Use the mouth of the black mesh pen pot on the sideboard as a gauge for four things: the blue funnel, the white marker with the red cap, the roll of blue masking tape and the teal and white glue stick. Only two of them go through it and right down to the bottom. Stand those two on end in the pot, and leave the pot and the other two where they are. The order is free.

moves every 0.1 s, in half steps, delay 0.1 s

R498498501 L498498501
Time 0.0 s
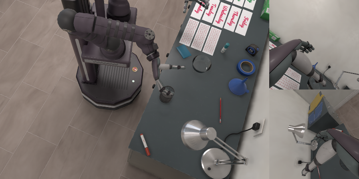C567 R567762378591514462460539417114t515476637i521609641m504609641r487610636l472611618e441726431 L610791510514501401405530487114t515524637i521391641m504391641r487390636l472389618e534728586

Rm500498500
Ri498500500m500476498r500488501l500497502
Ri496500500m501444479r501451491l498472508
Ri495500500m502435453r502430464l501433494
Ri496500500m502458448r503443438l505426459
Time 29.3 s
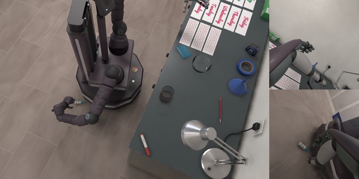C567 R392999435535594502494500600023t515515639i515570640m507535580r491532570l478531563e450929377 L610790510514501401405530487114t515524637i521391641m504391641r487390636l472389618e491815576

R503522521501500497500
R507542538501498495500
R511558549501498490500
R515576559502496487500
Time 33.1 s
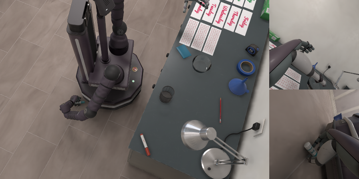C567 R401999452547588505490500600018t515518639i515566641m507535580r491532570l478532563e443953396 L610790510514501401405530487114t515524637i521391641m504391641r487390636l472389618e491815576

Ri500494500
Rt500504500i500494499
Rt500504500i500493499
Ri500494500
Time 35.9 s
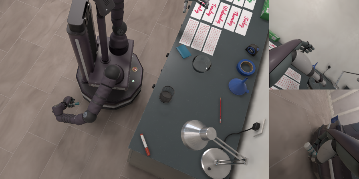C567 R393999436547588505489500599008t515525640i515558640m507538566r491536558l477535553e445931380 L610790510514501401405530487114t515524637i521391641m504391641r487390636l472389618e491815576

R491476482i501493498
Rm500499501l500500501
hold
hold
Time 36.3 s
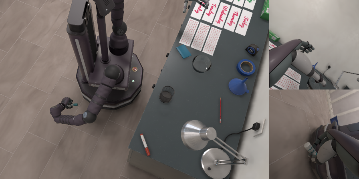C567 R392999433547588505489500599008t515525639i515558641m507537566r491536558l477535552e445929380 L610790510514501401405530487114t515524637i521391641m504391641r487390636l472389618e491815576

R500498500
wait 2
R500498500
R500494500
R500490500e503494501 L501502502e498492501
R500484500e503488501 Le498486501
R500480500e501482502 Le497478502
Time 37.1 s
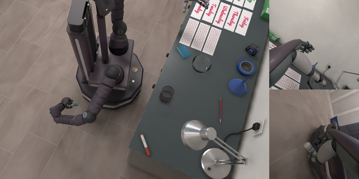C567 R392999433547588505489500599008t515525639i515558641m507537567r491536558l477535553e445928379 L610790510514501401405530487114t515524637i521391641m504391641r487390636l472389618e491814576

R500474500e500476500 Le497474502
R500468500e500470500 Le497470502
R500464500e500466500 Le498466501
R500460500e500460500 Le499460503
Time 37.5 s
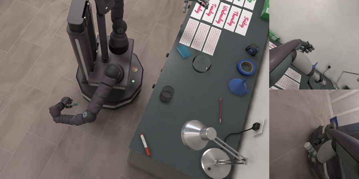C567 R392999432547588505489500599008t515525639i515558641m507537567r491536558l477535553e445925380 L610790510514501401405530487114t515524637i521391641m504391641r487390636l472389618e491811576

R500456500e500456500 L503502501e499456503
R501452502e500452500 Le499452503
R501448502e500450500 Le499450503
R501446502e500448500 Le502448503
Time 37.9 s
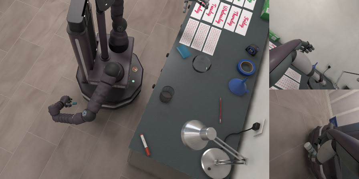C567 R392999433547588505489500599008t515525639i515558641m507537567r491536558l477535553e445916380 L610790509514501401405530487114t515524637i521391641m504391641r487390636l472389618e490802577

R500444500e500446500 Le502446503
R500442500e500444500 Le504446502
R500440500e500442500 Le505446501
R500440500e499442498 L501502502e507446503
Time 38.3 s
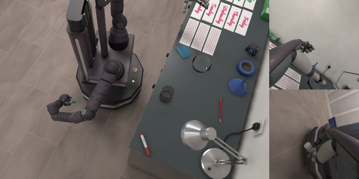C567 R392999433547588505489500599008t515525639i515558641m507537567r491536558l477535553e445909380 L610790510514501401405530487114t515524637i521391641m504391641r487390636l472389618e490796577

R500440500e501442497 Le508446502
R500440500e502444499 Le509446504
R500442500e500444500 Le511446503
R500444500e500446500 Le514446503
